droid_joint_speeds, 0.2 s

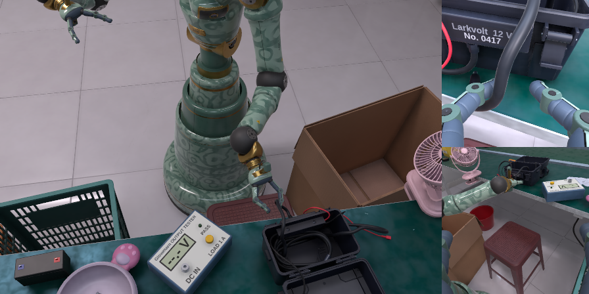R joints 29 42 -5 119 115 -75 48, 351 -100 268, 5 97 -24, 100 -6 -3, 83, tips 0 -50 96, 0 49 97. L joints 3 16 17 100 -40 -55 152, 384 457 52, 47 82 -33, 87 -48 4, 18, tips 0 15 97, 0 -14 97. Torso joints 326. Camera 806 612 850, -49 -35 -80, -59 80 1

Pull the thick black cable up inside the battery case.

[0.00, 0.00, 0.00, 0.00, 0.00, 0.00, 0.00, 0.00, 0.000, 0.000, 0.000, 0.000, 0.000, 0.000, -0.03, -0.17, 0.09, -0.10, -0.32, 0.33, 0.21, 0.79, 0.000, 0.000, 0.000, 0.000, 0.000, 0.000, 0.001]
